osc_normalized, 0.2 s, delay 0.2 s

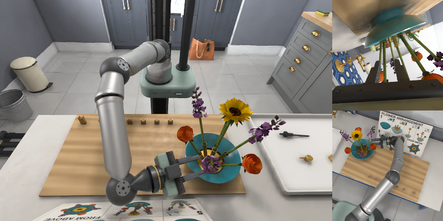R 644 128 125, -34 93 -15, -91 -29 29, 32. Camera 868 17 593, -69 3 -72, 1 100 3

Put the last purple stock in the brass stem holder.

[-0.060, -0.239, 0.119, 0.000, 0.000, 0.000, 0.41]
